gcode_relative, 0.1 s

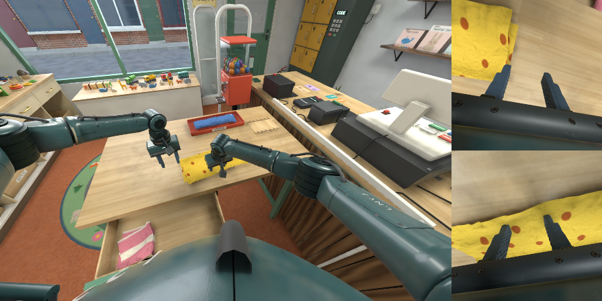R 571 60 817, 30 13 -94, -43 90 -2, 54. L 529 254 885, 0 0 -100, -43 90 0, 51. Base. Head 2 44. Camera 111 3 1367, 72 3 -69, 4 -100 0

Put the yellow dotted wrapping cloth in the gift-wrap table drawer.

T1 G91 G1 X0.0 Y0.0 Z0.0 A0.0 B0.0 C0.0 S54.4
